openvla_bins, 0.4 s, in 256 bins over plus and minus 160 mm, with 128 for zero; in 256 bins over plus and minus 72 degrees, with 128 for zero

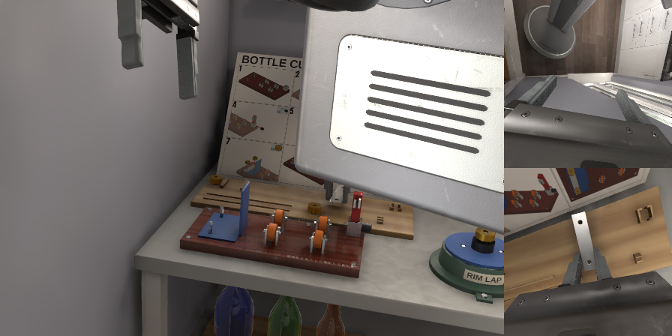R 172 54 1178, 6 79 62, 94 16 -29, 23. L -99 -104 647, 7 98 -19, -36 -15 -92, 110. Camera 1358, 5 -93 -35

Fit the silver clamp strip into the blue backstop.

58 97 112 128 126 127 27 128 128 128 128 128 128 255
